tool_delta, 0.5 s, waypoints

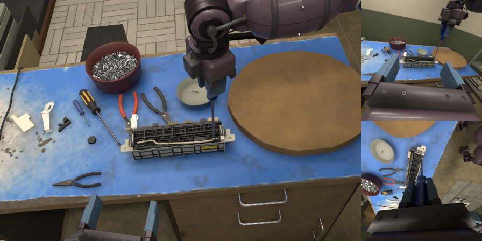R 0 542 481, -1 100 1, 47 1 -88, 24. L -162 566 238, 16 1 99, 99 0 -16, 94. Camera 801, -9 80 59, 99 11 0

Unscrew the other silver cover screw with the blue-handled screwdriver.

R500499506500499376476 L500500501500500500501
